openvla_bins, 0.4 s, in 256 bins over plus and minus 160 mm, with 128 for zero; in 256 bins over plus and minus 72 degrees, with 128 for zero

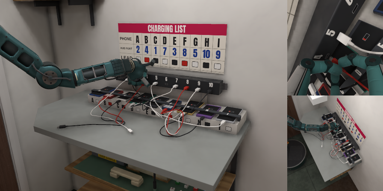R 5 -60 1286, 40 49 77, -38 86 -35, 10, tips 0 6 128, 14 8 138, -16 9 138. Base. Camera 491, -3 -94 -33

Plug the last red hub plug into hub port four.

130 125 131 126 128 130 0 128 129 128 126 127 127 129 127 128 128 128 128
